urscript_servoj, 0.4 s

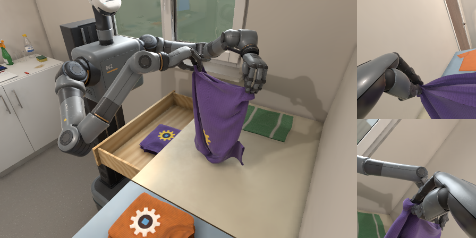R joints 46 42 -27 135 54 -49 25, 489 67 564, 34 63 -70, 33 61 72, 0, tips 14 38 123, 24 50 125, 6 52 125, -13 47 121. L joints 65 53 -33 91 88 -53 8, 703 84 526, 18 -47 -86, -71 54 -45, 0, tips 15 -40 124, 24 -52 125, 6 -51 124, -13 -47 121. Torso joints 603. Base. Camera 957 -645 911, -51 65 -57, 80 61 -2
servoj([0.8052, 0.7276, -0.4631, 2.3487, 0.9365, -0.8554, 0.4292]) # right
rq_move(255) # right
set_thumb([0.014, 0.038, 0.123]) # right
set_index([0.024, 0.050, 0.125]) # right
set_middle([0.006, 0.052, 0.125]) # right
set_ring([-0.013, 0.047, 0.121]) # right
servoj([1.1312, 0.9225, -0.5781, 1.5810, 1.5336, -0.9261, 0.1311]) # left
rq_move(255) # left
set_thumb([0.015, -0.040, 0.124]) # left
set_index([0.024, -0.052, 0.125]) # left
set_middle([0.006, -0.051, 0.124]) # left
set_ring([-0.013, -0.047, 0.121]) # left
set_torso([0.603])
set_base([0.000, 0.000, 0.0000])

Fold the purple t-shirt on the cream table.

servoj([0.8053, 0.7276, -0.4628, 2.3494, 0.9359, -0.8558, 0.4302]) # right
set_thumb([0.023, 0.077, 0.102]) # right
set_index([0.022, 0.025, 0.111]) # right
set_middle([0.006, 0.039, 0.118]) # right
servoj([1.2091, 0.9235, -0.5864, 1.5695, 1.4879, -0.9560, 0.0625]) # left
set_thumb([0.023, -0.079, 0.102]) # left
set_index([0.022, -0.026, 0.112]) # left
set_middle([0.006, -0.039, 0.118]) # left
set_ring([-0.012, -0.047, 0.121]) # left
set_base([0.000, 0.000, 0.0001])
